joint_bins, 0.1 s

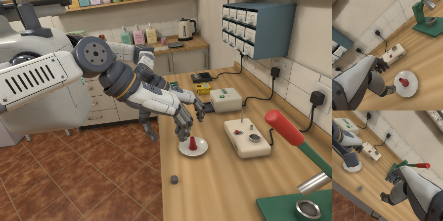R joints 30 97 -19 133 -99 63 -143, 376 -273 222, 1 0 -100, 99 14 1, 42, tips 15 21 124, 21 77 125, 4 79 125, -12 78 122, -27 80 109. L joints 74 8 -89 102 28 -94 91, 458 -71 113, 16 0 -99, -99 -1 -16, 55, tips 15 -12 124, 21 -82 125, 4 -81 125, -13 -81 122, -28 -81 109. Torso joints 640. Camera 389 -642 493, -1 87 -50, 99 -6 -12

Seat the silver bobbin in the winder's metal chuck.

120 119 122 131 111 123 130 87 128 129 128 128 128 128 128 127 128 128 128 128 128 128 128 131 143 132 141 135 127 125 148 128 128 128 128 128 128 128 128 128 128 128 128 128 128 128 128
